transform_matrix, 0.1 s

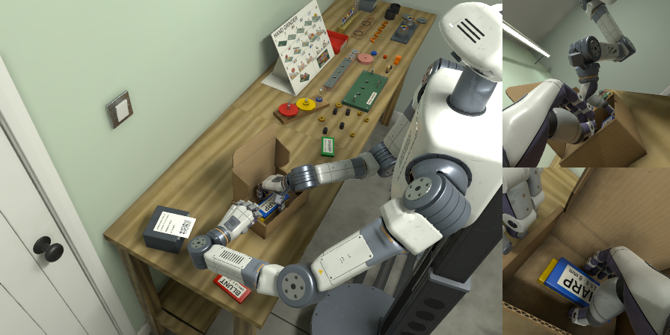R 470 -29 36, 0 0 -100, 93 -36 0, 67, tips 15 6 124, 21 88 125, 4 87 125, -13 87 122, -28 89 109. L 480 98 105, -20 -75 -63, 33 56 -76, 3, tips 15 -38 124, 21 -55 126, 4 -56 125, -12 -56 122, -28 -59 109. Base. Camera 241 815 1136, 23 -64 -73, -93 -36 2
right matrix: 0.356 0.934 0.001 0.470 0.934 -0.356 -0.004 -0.029 -0.004 0.002 -1.000 0.036; gripper: 0.067; thumb: 0.015 0.006 0.124; index: 0.021 0.088 0.125; middle: 0.004 0.087 0.125; ring: -0.013 0.087 0.122; little: -0.028 0.089 0.109
left matrix: -0.924 0.328 -0.195 0.480 0.356 0.559 -0.749 0.098 -0.137 -0.762 -0.633 0.105; gripper: 0.003; thumb: 0.015 -0.038 0.124; index: 0.021 -0.055 0.126; middle: 0.004 -0.056 0.125; ring: -0.012 -0.056 0.122; little: -0.028 -0.059 0.109
base: 0.000 0.000 0.000

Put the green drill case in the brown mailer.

right matrix: 0.356 0.934 0.001 0.466 0.934 -0.356 -0.004 -0.029 -0.004 0.002 -1.000 0.077; gripper: 0.065; thumb: 0.015 0.006 0.125; index: 0.021 0.087 0.125; middle: 0.004 0.088 0.125; ring: -0.013 0.088 0.122
left gripper: 0.004; thumb: 0.015 -0.037 0.125; index: 0.021 -0.056 0.126
